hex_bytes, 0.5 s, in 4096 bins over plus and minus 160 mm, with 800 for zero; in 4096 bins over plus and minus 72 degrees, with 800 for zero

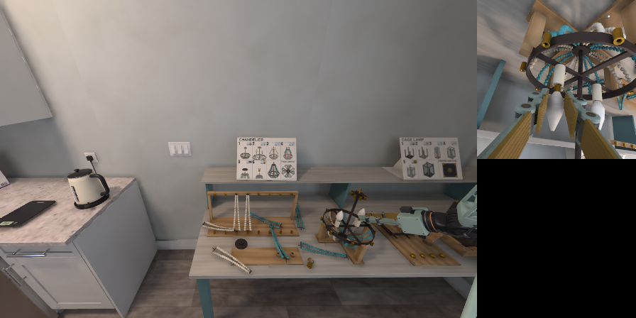R 730 683 683, -41 59 69, -86 1 -52, 31. Base. Camera 881, 0 42 91, 100 0 0

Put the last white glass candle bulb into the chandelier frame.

864803851800800800D9C800800800
